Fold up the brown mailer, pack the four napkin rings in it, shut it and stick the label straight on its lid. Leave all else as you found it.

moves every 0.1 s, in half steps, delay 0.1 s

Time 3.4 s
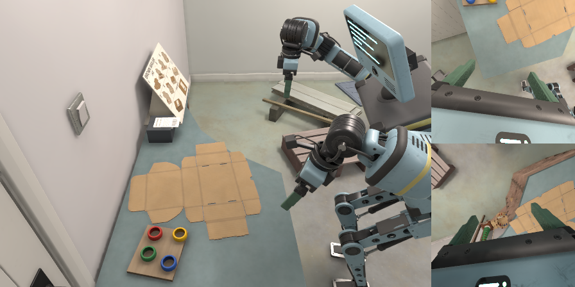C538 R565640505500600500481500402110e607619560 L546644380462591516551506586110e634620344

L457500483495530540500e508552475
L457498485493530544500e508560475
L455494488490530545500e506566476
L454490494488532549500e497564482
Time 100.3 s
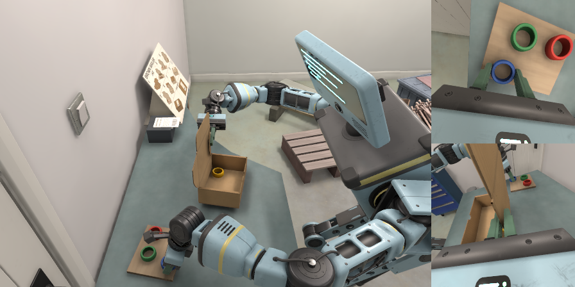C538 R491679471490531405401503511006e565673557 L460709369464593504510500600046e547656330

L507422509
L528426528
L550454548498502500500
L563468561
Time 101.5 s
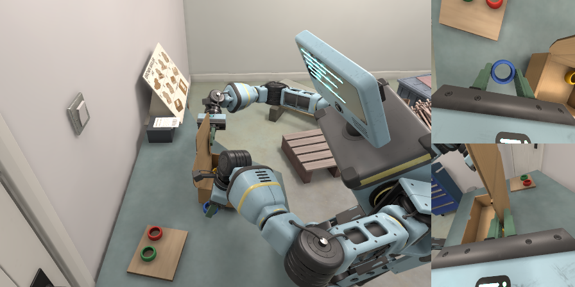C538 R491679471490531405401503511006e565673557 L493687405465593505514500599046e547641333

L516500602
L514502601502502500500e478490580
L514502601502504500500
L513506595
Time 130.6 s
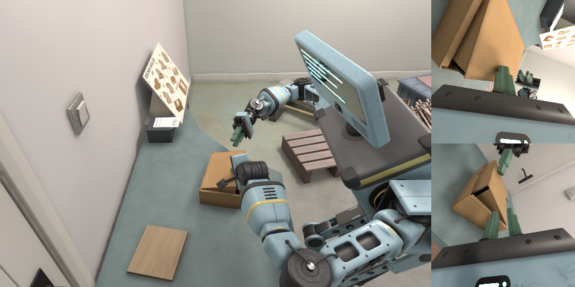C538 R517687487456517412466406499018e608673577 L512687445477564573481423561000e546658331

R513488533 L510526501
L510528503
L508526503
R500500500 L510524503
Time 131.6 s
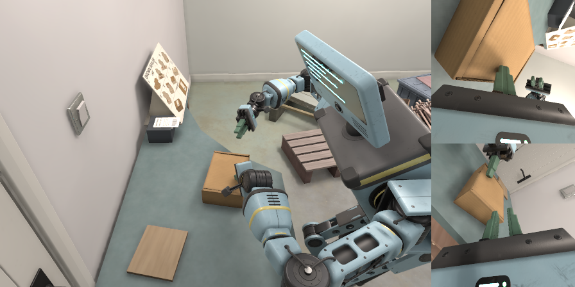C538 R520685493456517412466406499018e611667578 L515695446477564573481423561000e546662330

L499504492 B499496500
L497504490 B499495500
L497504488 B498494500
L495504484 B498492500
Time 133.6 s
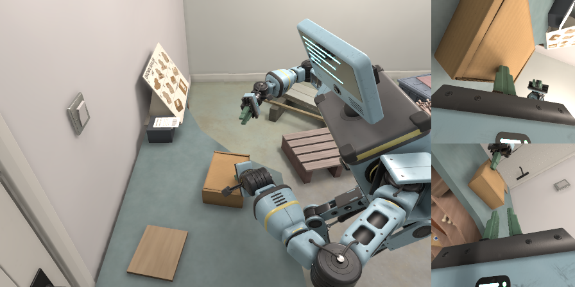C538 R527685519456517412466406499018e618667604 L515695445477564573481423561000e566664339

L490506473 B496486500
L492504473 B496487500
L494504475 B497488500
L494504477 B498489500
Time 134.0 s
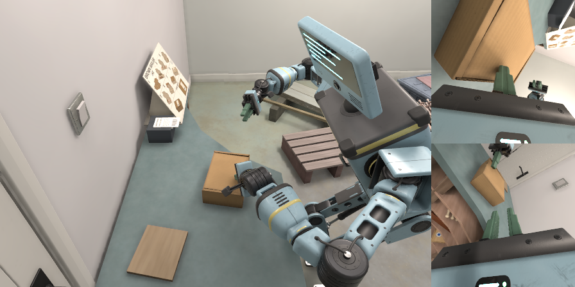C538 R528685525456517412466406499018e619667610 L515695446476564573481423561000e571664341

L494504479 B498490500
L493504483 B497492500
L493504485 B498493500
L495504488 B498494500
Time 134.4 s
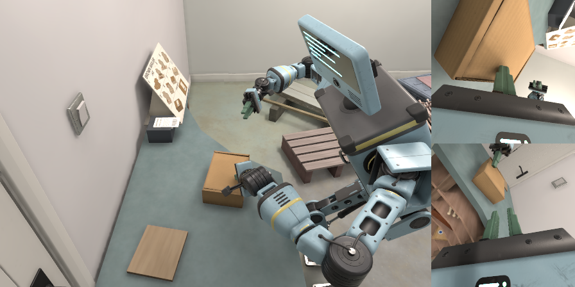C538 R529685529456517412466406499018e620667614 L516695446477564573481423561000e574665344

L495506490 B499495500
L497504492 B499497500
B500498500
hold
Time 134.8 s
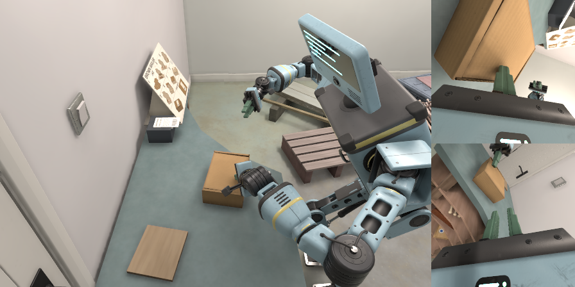C538 R530685530456517412466406499018e621667615 L515695446477564573481423561000e575665344

hold
hold
R488474503493506489500 L494466500496502500500
R473454506486512475500 L488436499488506499510
R457462511479520460500 L476442498474514500509
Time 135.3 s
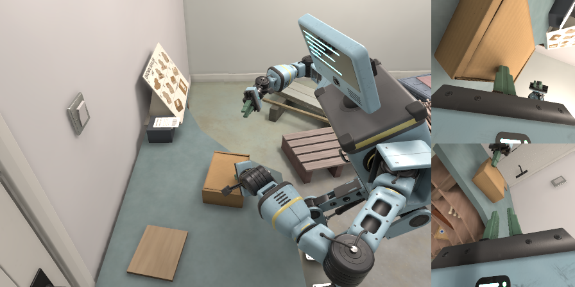C538 R528683530455516412463407502018e621667616 L515693446477565573481424562000e574664345

R445484514472526448500 L466470497462520497515
R437494515467528441500 L458480497458522497500
R437496515467528441500 L458484495456522499514
R439494513469530441500 L460484495454524498500
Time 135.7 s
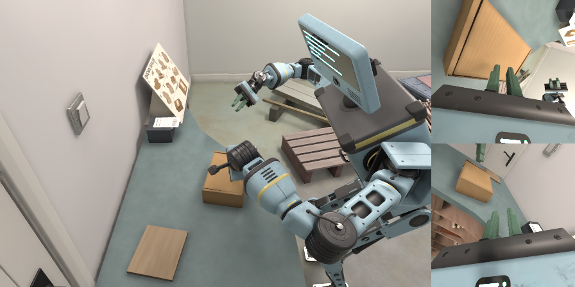C538 R515677534445518418432433531018e613671614 L507683445488584554491445583022e561652360

R439494515469530441500 L460484495454524496507
R439496515467530441500 L460484495456522497500
R439498515467530441500 L458484495456522499507e470452598
R439500515464532445500 L458484495456524499500e476452606
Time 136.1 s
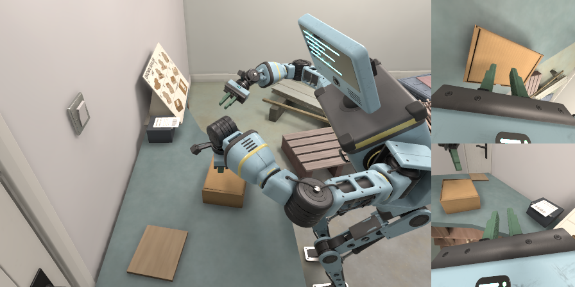C538 R504676536438524425422471555018e606671612 L500680444497596528504472596029e554644375

R436506517462534447503 L462486497458522499500
R434512517458536453500 L476492498474512500500
R435516515457538456500
R435518515457538456500e463490483
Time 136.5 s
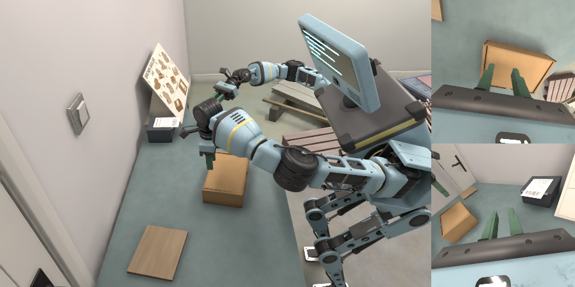C538 R488678540430530435440525576021e594671608 L492677443501600500518500598036e551637395

R433518515455540456503
R432520517455540456500
R432522517457540456500
R432520517457540456500 L500500500
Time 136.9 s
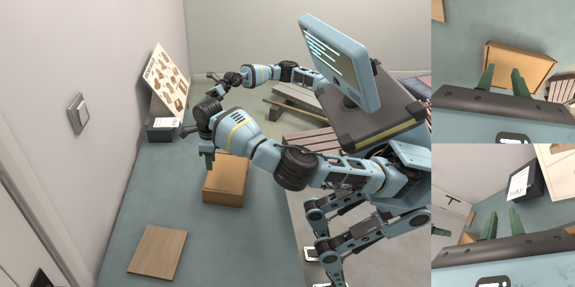C538 R475682543424534444471560575024e587669604 L492677443500600500518500598036e551637395

R439518515459538461500
R463510509474524476500
R488504505
R500500502
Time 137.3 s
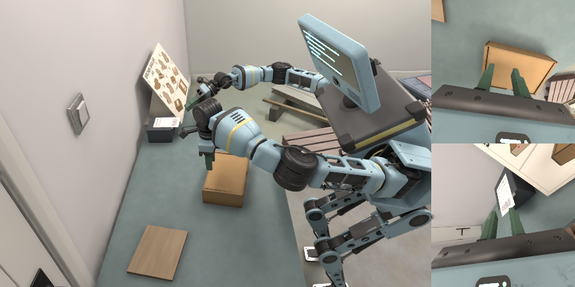C538 R462685546421541454507581558024e578668598 L492677443500600500518500598036e551637395

hold
R500500498498500500500
R498508496486498497500
R496514494474494498500
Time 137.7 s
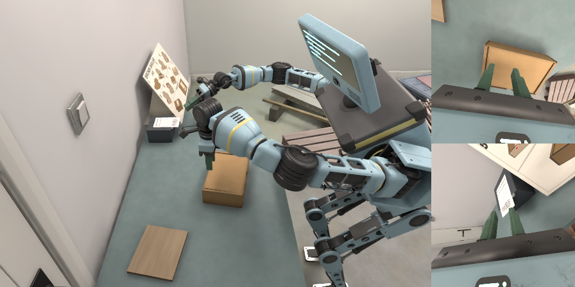C538 R462685546421541454508582557024e578668598 L492677443500600500518500598036e551637395

R494518494470494500500
R494518494468494497500
R495516492468494497500
R495516492468494499500
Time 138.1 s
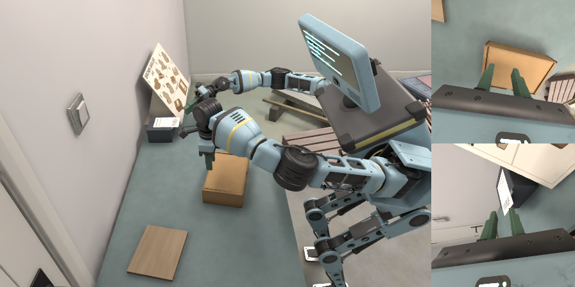C538 R461689545424531443508592539024e577676596 L492677443500600500518500598036e551637395

R494516494468494499500
R494518494468496497500
R495518492468496497500
R493516489470494500500
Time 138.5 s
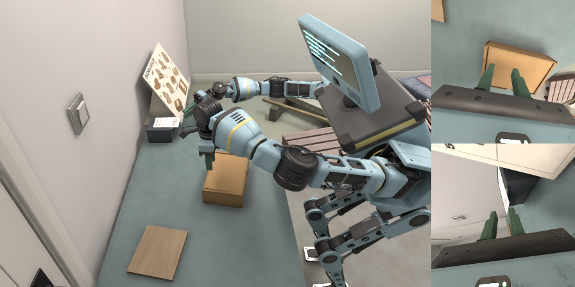C538 R460692543427517434508598516024e576686591 L492677443500600500518500598036e551637395

R487512485478496500500
R480508478490498499500
R476502474
R476502474500500500500
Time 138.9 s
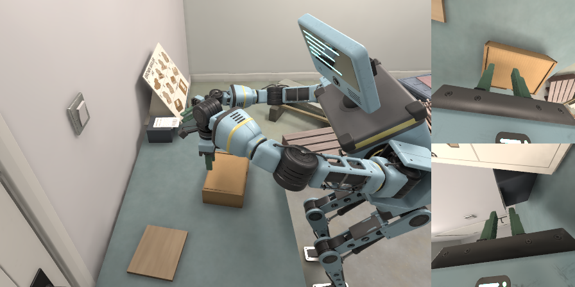C538 R457695539429506430509600500024e572692582 L492677443500600500518500598036e551637395

R483502485
hold
hold
R502498500500500500489
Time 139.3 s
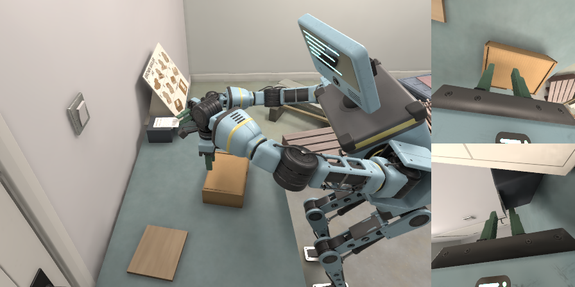C538 R454695536429506430509600500024e569692580 L492677443500600500518500598036e551637395

hold
hold
hold
R500500500500500500487
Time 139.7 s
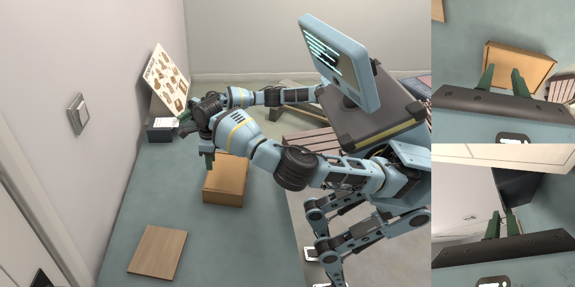C538 R454695536429506430509600500013e570692580 L492677443500600500518500598036e551637395

hold
hold
hold
hold
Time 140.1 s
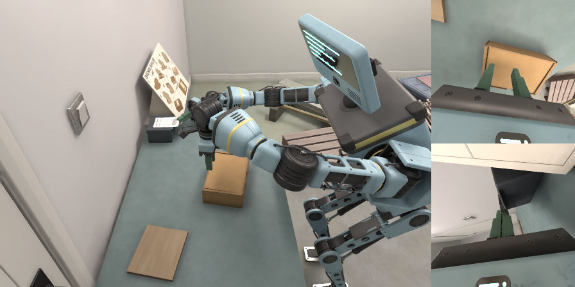C538 R454695536429506430509600500000e570692580 L492677443500600500518500598036e551637395

hold
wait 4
R496476502
R492450501
R492426501
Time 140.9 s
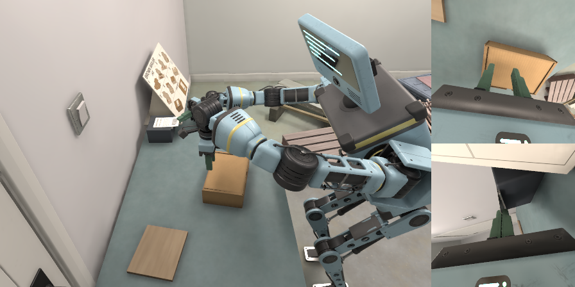C538 R454693536429506429509600500000e569691580 L492677443500600500518500598036e551637395

R498416498
R507412492500502500500
R520424481
R541454459500502500500
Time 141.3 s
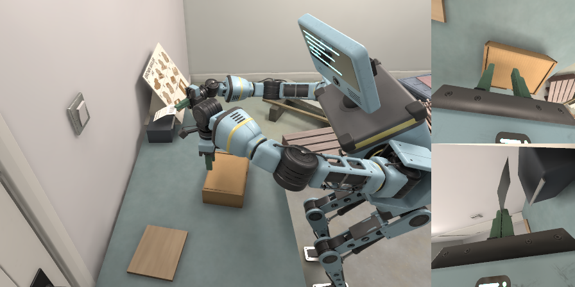C538 R453676536429506430509600500000e568682584 L492677443500600500518500598036e551637395

R563484439500504500500
R574498430500506500500
R572500431
R557500444500502500500
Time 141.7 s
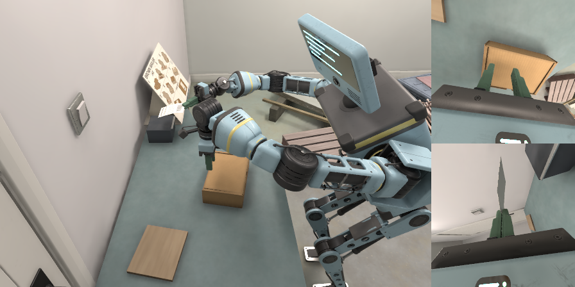C538 R467670522426506433509600500000e576672595 L492677443500600500518500598036e551637395

R539500459
R531500468500500500500
R528504472e498432498
R528504472500502500500e498442496
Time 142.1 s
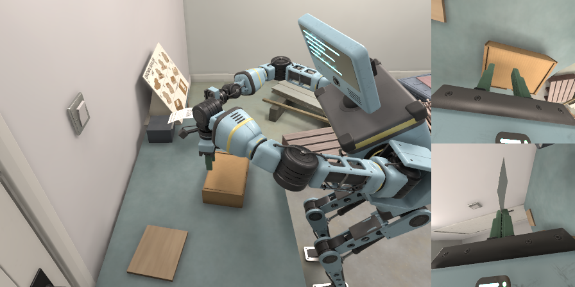C538 R475670514426506433508600499000e577659597 L492677443500600500518500598036e551637395

R543502459e499440492 Le500500500
R561502441500504498500e495434484
R572502429500504500500e490440477
R574504428500506500500e484464475
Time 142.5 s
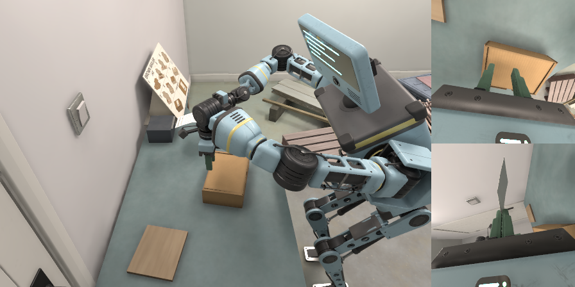C538 R487670503424506435509600499000e576642594 L492677443500600500518500598036e551637395

R574502428e482484478
R576504428502504498500e474484468
R576500428500504500500e467482457
R576500426500504500500e461496455
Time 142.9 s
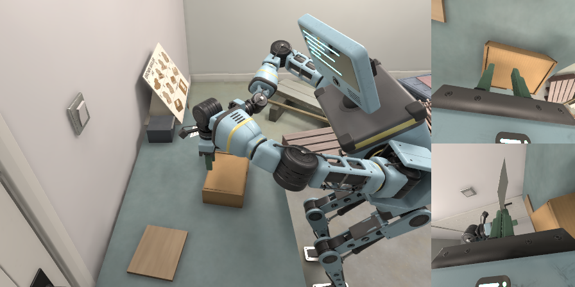C538 R504671487422506438509600499000e571638587 L492677443500600500518500598036e551637395

R574502426500504500500
R574502428500506500500
R564506429
R547516434500504500500e452502418
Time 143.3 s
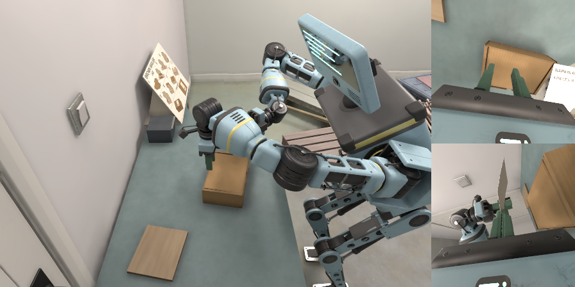C538 R518671474420506441509600499000e563638577 L492677443500600500518500598036e551637395

R521530439e456518418
R496542446498502500500e464528427
R482548450498502500500e471538436
R480552452500502500500e473544442
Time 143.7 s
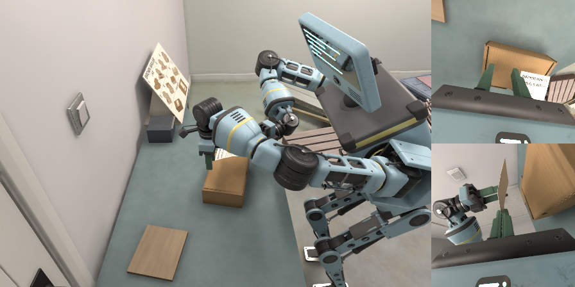C538 R523679459418506443509600498000e552643557 L492677443500600500518500598036e551638395

R487532465
R497512486
hold
hold
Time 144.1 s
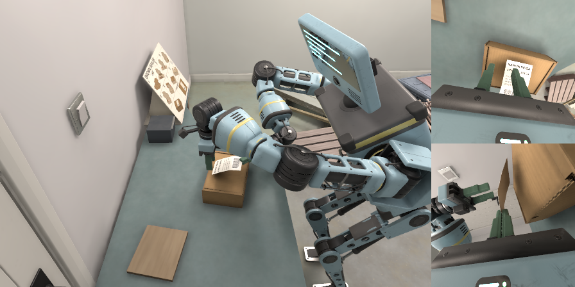C538 R521685453418506443509600498000e550647551 L492677443500600500518500598036e551637395

hold
hold
R498502502 L507512517
R496506504500502500500 L513524533
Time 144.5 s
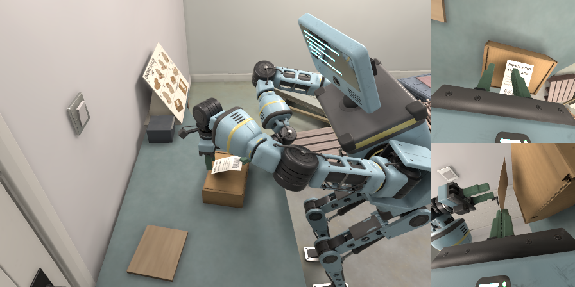C538 R521684453418506443509600498000e550647552 L492677443500600500518500598036e551637395

R496514506 L517530539498502500500
R498520502 L515530537
R502522500 L515530535
R504524500 L514530531
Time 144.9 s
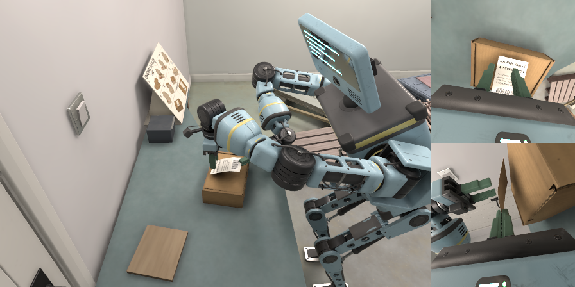C538 R520688454417506444509600498000e549651551 L496683452500600499519501598036e549640398

R504524500e496512494 L510536523
R504524498 L507540515
R504514498 L504538504
L500528500
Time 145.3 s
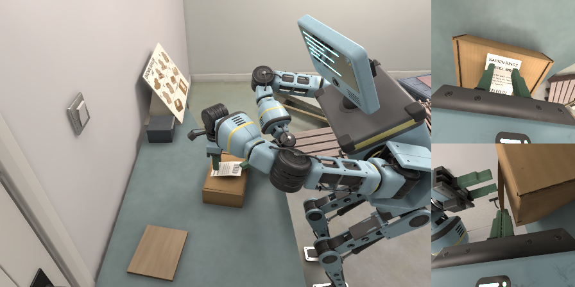C538 R521692454417506444509600498000e549653550 L498691456500600499519501598036e549644399

L500528500
L500524500
hold
hold
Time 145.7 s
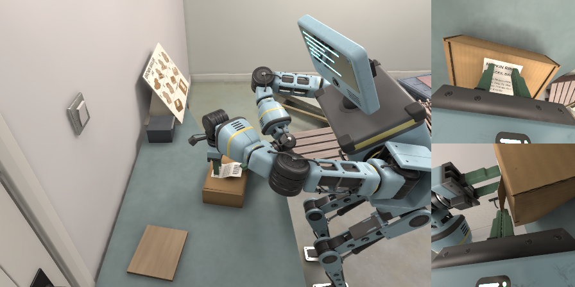C538 R521693454417506444509600498000e549653550 L498695456500600500519500598036e548646398

R500496500500500500510
R500494500500500500513 L498514500
R506492502
R515494507
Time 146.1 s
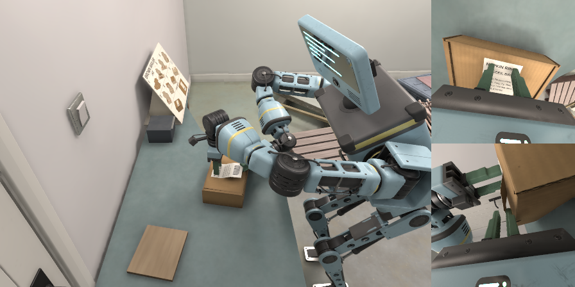C538 R522692454417506444509600498013e549653550 L498695456499600500519500598036e548646398

R527496516
R536496525e505498512
R528492546e511486537
R513486567e523482568 L500512500
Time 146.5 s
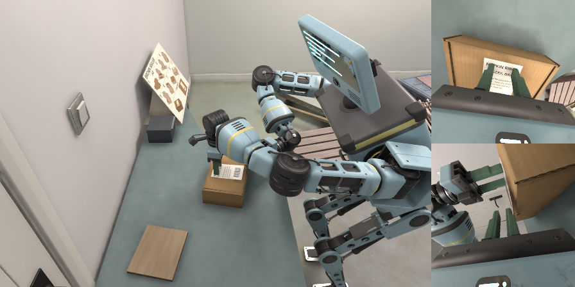C538 R528690458417506444508600498013e550651555 L498695456499600500519500598036e548645398

R495484584500496500500e538474599 L500502500
R481478591500490500500e560464623 L504490498
R472480594500486500500e580476629 L523482494
R469476592498484502500e596494632 L541480491
